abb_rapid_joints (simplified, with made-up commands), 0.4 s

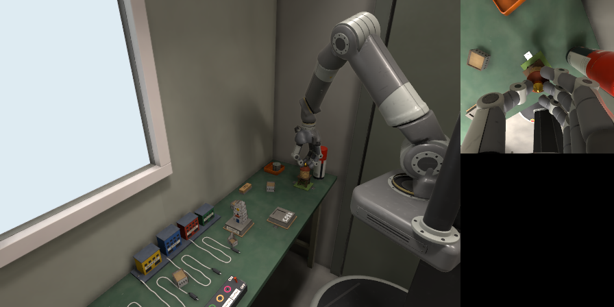R joints -28 33 -39 116 17 49 63, 539 -34 795, 0 0 -100, -25 -97 0, 16, tips 0 -19 176, 30 14 176, 0 20 178, -30 14 176. Torso joints 646. Camera -240 778 1361, 80 -42 -42, -48 -87 -5
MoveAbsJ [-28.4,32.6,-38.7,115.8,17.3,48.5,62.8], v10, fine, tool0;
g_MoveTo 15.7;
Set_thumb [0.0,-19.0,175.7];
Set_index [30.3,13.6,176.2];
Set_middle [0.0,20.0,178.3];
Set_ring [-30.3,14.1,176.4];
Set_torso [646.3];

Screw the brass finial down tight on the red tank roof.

MoveAbsJ [-37.7,38.2,-51.3,116.0,27.9,53.9,100.4], v150, fine, tool0;
g_MoveTo 1.0;
Set_thumb [0.0,-7.5,171.5];
Set_index [30.3,11.8,175.6];
Set_middle [0.0,10.4,175.7];
Set_ring [-30.3,11.9,175.7];
